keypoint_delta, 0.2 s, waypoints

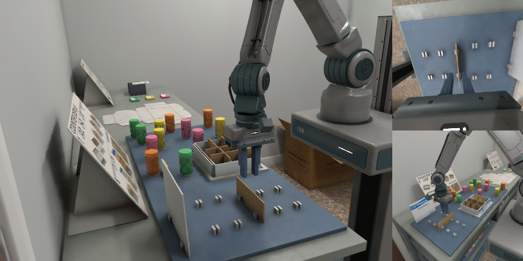R 113 353 711, 0 100 0, -95 0 -32, 20. Camera 467, -2 32 95, 100 5 0

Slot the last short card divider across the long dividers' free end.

R499518497502500499502501499
